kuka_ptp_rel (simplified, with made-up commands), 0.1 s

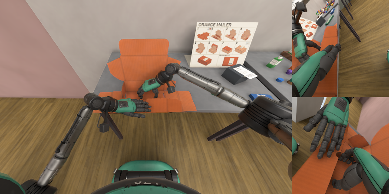R joints 66 32 -68 88 88 -64 -46, 498 -16 797, 2 0 -100, 0 100 0, 62, tips 14 10 124, 20 86 125, 4 89 125, -12 89 121, -27 89 109. L joints 8 23 -17 125 49 -81 -41, 384 74 783, 9 -6 -99, -31 95 -8, 29, tips 55 -104 74, 27 -143 96, 5 -153 102, -18 -145 97, -39 -121 88. Torso joints 213. Base. Head 0 43. Camera 145 0 1256, 62 0 -79, 0 -100 0

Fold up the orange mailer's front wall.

R: GRIP(65.8)
L: GRIP(29.0)
L: SET_ring({ring_x 0.6, ring_y 1.0, ring_z 0.3})
L: SET_little({little_x -0.1, little_y -1.3, little_z -0.8})
